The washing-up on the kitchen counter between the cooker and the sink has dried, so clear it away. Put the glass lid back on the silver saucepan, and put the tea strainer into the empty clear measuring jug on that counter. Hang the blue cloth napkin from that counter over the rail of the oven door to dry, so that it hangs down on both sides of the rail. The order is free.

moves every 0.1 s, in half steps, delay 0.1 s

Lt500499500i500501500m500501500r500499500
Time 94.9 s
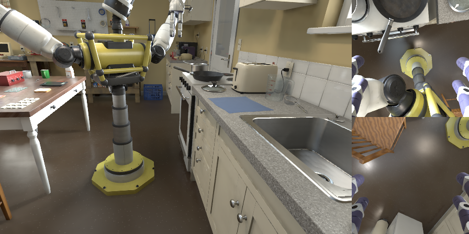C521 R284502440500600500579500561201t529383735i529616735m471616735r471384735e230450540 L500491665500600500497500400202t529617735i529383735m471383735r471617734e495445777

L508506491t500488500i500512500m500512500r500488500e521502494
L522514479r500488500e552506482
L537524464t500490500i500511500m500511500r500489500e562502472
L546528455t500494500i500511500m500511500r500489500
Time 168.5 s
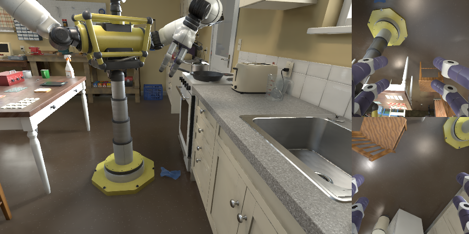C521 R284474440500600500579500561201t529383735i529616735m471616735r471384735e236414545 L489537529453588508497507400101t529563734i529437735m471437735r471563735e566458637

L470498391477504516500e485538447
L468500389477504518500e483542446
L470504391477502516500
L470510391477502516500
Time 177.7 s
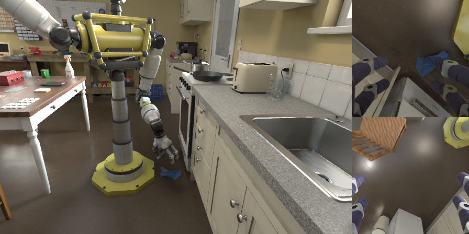C521 R284474440500600500579500561201t529383735i529616735m471616735r471384735e235414545 L490736603526596508422516560101t529563734i529437735m471437735r471563735e425626702

L492506549510490504500
L493504541508492503500
L495502532506492501500
L496502522506494501500
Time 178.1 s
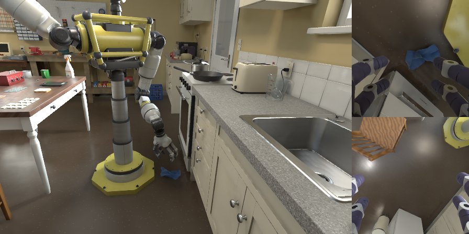C521 R284474440500600500579500561201t529383735i529616735m471616735r471384735e235414545 L488737614522596515417511554101t529563734i529437735m471437735r471563735e422625705

L498502512
hold
hold
hold
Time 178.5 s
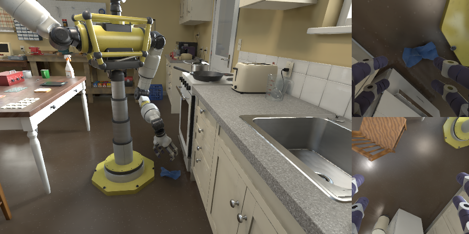C521 R284474440500600500579500561201t529383735i529616735m471616735r471384735e235414545 L487738617522596517416510553101t529563734i529437735m471437735r471563735e421625705

hold
L499516506498494502500t500494500i500506500m500506500r500494500
L498534514495488503500t500488500i500512500m500512500r500488500
L496556526491482507500t500488500i500512500m500512500r500488500e502500513
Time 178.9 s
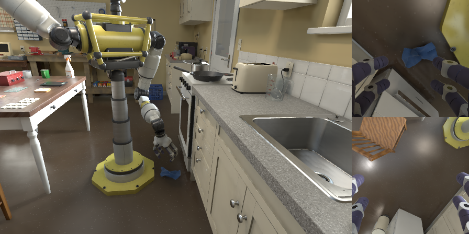C521 R284474440500600500579500561201t529383735i529616735m471616735r471384735e235414545 L487740617521596517414509550094t529560734i529440735m471440735r471560735e421625705

L497568532488478508500t500488500i500512500m500512500r500488500
L496580538486476510500t500488500i500512500m500513500r500488500
L496586538484474511500t500488500i500513500m500513500r500488500
L495588540484472511500t500499500i500502500m500502500r500499500
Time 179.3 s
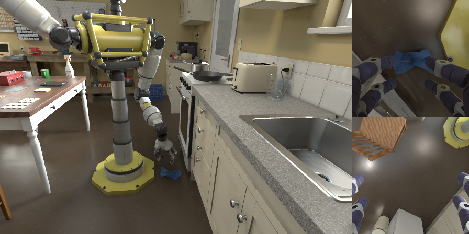C521 R284474440500600500579500561201t529383735i529616735m471616735r471384735e235414545 L486755624512598513407507535062t529543735i529455735m471456735r471544735e422625706

L497586540484472509500t500495499i500508498m500508498r500492498
L496580538485474508500t500496500i500505500m500504500r500495500
L496568534486478508500i500505500m500505500r500496500
L498550526489484506500t500499500m500502500r500499500
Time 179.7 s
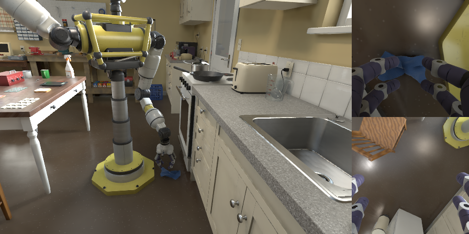C521 R284474440500600500579500561201t529383735i529616735m471616735r471384735e235414545 L484773631503600505401502515048t529537734i529463734m471463734r471537734e423625707

L501534518493488503500t500492498i500512497m500512497r500488497
L500518510496494501500t500499500i500501500m500501500r500499500
Lt500501501i500498501m500497501
Lr500505502
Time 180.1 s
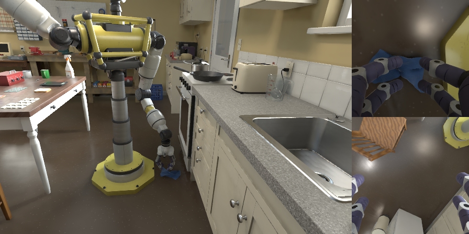C521 R284474440500600500579500561201t529383735i529616735m471616735r471384735e235414545 L484780634500600500400500507039t529533734i529469734m471469733r471532733e425625708

hold
L500502502t500501500i500499500m500499500
L498516510
L499534520500498500500
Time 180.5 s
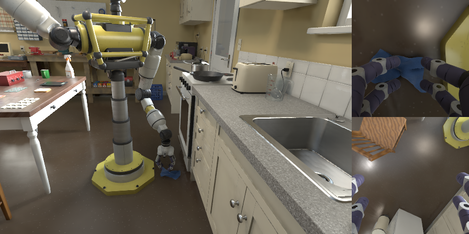C521 R284474440500600500579500561201t529383735i529616735m471616735r471384735e235414545 L484780634500600500400500508045t529535735i529465735m471464735r471536735e425625708

L499554532500496500500
L500564538500496500500
L498568536500496500500
L500558526
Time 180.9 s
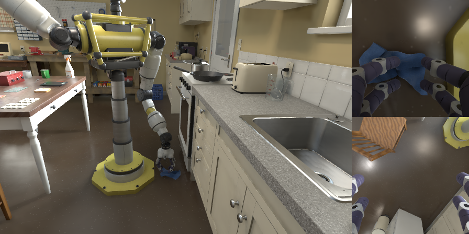C521 R284474440500600500579500561201t529383735i529616735m471616735r471384735e235414545 L484792641500600501400500505046t529536735i529465735m471464734r471536735e429627707

L499544516
L499528508
L500520502
L500516502
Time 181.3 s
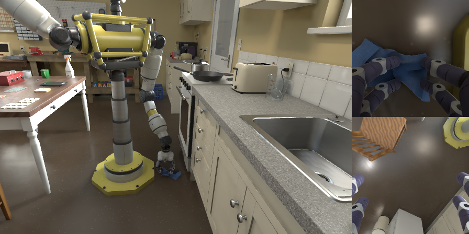C521 R284474440500600500579500561201t529383735i529616735m471616735r471384735e236414545 L484801644500600500400500505046t529536735i529465735m471464734r471536735e434628704

L500510500
hold
L500502500i500499500
hold
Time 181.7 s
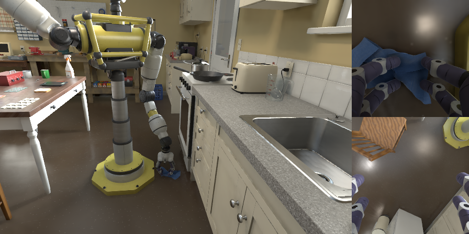C521 R284474440500600500579500561201t529383735i529616735m471616735r471384735e235414545 L484802644500600501400500505045t529536735i529465734m471464734r471536734e435629702

hold
L500502500498500500500t500495500i500504500m500505500r500495500
L500504500496500499500
Lt500495500i500504500
Lt500495500i500504500m500505500r500501500
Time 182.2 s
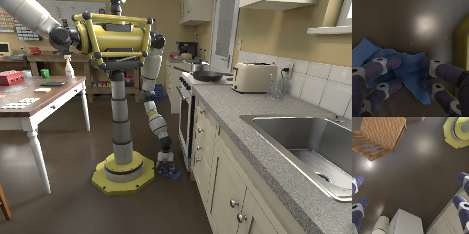C521 R284474440500600500579500561201t529383735i529616735m471616735r471384735e235414545 L484802644500600500400500505039t529532735i529467734m471467734r471534734e435628703

L502504500498500500500t500495500i500504500m500505500r500501500
Lt500495500i500504500m500505500
Lt500495500i500504500m500505500r500501500
Lt500495500i500504500m500505500
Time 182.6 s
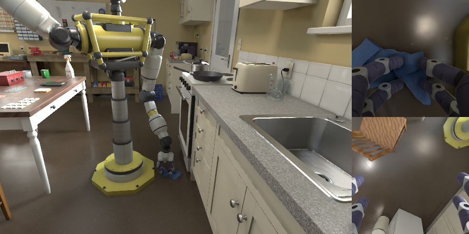C521 R284474440500600500579500561201t529383735i529616735m471616735r471384735e235414545 L484802644500600499400500504029t529526735i529472734m471472735r471534734e435628703

L498504500t500495500i500504500m500505500
Lt500495500i500504500m500505500r500501501
Lt500495500i500504500m500505500
Lt500495500i500504500m500505500
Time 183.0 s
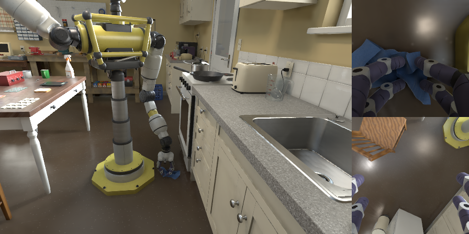C521 R284474440500600500579500561201t529383735i529616735m471616735r471384735e235414545 L484802644500600499400500505018t529520735i529476734m471477735r471535734e435628704

Lt500495500i500504501m500506500
Lt500495500i500505501m500506500
Lt500494500i500505500m500506500
Lt500494499i500507499m500506499
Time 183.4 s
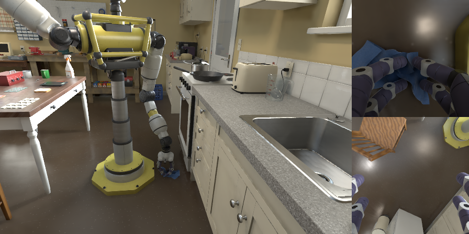C521 R284474440500600500579500561201t529383735i529616735m471616735r471384735e235414545 L484802644500600499400500505008t529514735i529480735m471482735r471535734e435628704

Lt500494499i500507499m500507499
Lt500497499i500507499m500506499
Lt500499500i500502499m500505500
Lm500505500
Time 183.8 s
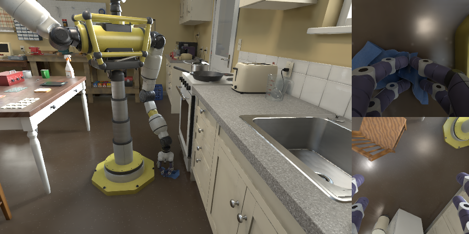C521 R284474440500600500579500561201t529383735i529616735m471616735r471384735e235414545 L484802644500600498400500505001t529510735i529484736m471489734r471535734e435628704

Lm500505500
Lt500496498i500509497m500504498r500495499
Lt500489495i500519493m500513493r500484496
L498502500t500482491i500528487m500521488r500475491
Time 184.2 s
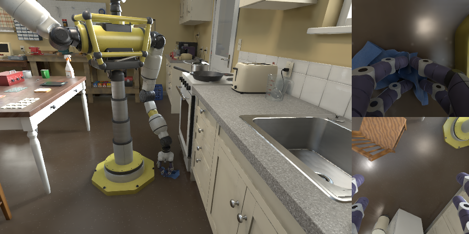C521 R284474440500600500579500561201t529383735i529616735m471616735r471384735e235414545 L484802644500600498400500505001t529510735i529483735m471494734r471534734e435628704

L498488500t500481491i500530486m500520489r500477492
L498476500t500481491
L498466500
L500462500e481492525
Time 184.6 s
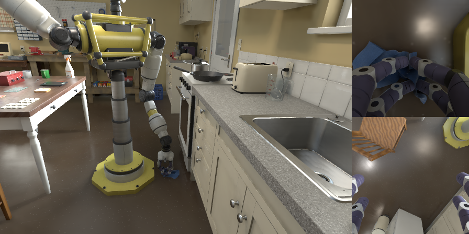C521 R284474440500600500579500561201t529383735i529616735m471616735r471384735e235414545 L484800644500600498400500505000t529509734i529484735m471500730r471526732e433628705

L502452500e479490531
L506442501
L509432497
L509428495
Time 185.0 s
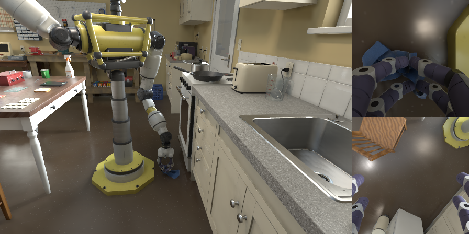C521 R284474440500600500579500561201t529383735i529616735m471616735r471384735e235414545 L484790644500600498400500505000t529509734i529484735m471500730r471525732e428626712

L508426489
L507422481502500502500
L506422475501502504500
L507422469501502504500
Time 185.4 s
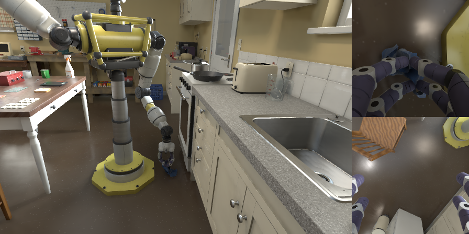C521 R284474440500600500579500561201t529383735i529616735m471616735r471384735e235414545 L486774642500600498400500505000t529509734i529484735m471500730r471525732e422623717

L506420465501502504500
L504422464503504505500
L506420463503504505500e501502492
L506420463
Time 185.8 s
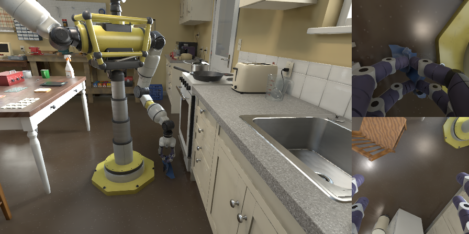C521 R284474440500600500579500561201t529383735i529616735m471616735r471384735e235414545 L487757635497600498400498507000t529509734i529484735m471500730r471525732e419622717

L506424466501502504500
L503430468501502506500
L504446474
L503462480
